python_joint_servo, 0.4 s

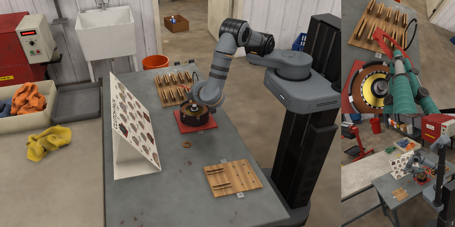R joints 40 -80 54 100 -73 98 66, 472 -119 1043, -2 -89 -45, -45 -40 80, 12. Torso joints 851. Base. Camera 771 960 1753, -13 -79 -60, -98 21 -6
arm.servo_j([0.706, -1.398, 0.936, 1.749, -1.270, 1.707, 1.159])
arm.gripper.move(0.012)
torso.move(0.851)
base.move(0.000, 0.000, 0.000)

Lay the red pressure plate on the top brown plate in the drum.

arm.servo_j([0.287, -1.107, 1.223, 1.565, -1.353, 1.946, 0.717])
arm.gripper.move(0.000)
